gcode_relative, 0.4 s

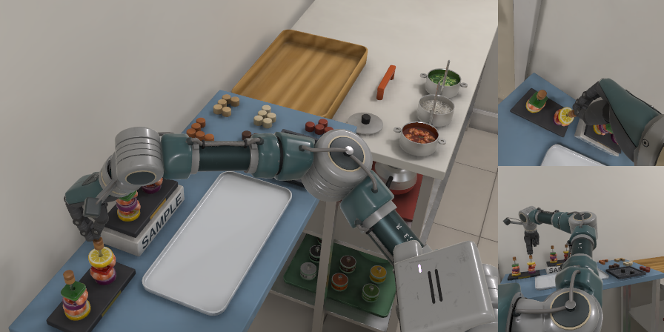R 682 1 134, 0 0 -100, 99 15 0, 0, tips 16 44 124, 24 50 125, 7 49 124, -10 42 56, -22 42 51. Base. Camera 27 513 957, 42 -64 -65, -83 -55 0

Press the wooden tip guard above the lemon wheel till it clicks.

G91 G1 X-2.1 Y-0.2 Z1.4 A0.0 B0.0 C0.0 S0.1
M100 (thumb) 0.0 -6.5 3.4
M100 (index) 0.6 4.1 1.4
M100 (middle) 0.1 3.7 2.1
M100 (ring) 0.2 0.0 1.2
